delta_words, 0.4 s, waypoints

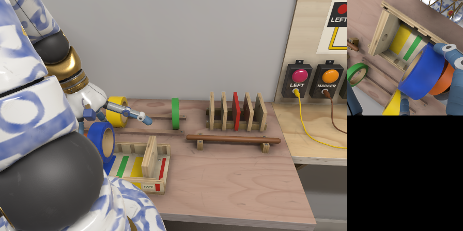R -172 406 489, 33 94 -3, -94 33 10, 142, tips 0 -112 126, 56 30 146, -57 31 146. Base. Camera 527, -2 58 82, 100 4 0

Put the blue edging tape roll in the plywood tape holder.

R left 2 down 22 near 1 tipleft 1 close 13t500501500i481497501m518497500 B500500500
